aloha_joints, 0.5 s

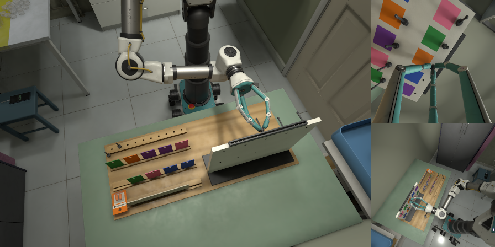R joints 42 19 -95 102 -50 -81 98, 584 102 255, 99 14 -1, 1 0 100, 10, tips 0 -12 199, 9 5 199, -10 6 199. Torso joints 455. Base. Camera 851 -149 889, -44 3 -90, 13 99 -4
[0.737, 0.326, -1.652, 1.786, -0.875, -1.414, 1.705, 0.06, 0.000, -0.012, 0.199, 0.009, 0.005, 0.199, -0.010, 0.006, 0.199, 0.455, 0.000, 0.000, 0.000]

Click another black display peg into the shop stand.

[0.744, 0.321, -1.643, 1.765, -0.867, -1.395, 1.712, 0.00, 0.000, -0.002, 0.196, -0.005, -0.004, 0.193, 0.004, -0.002, 0.193, 0.455, 0.000, 0.000, 0.000]
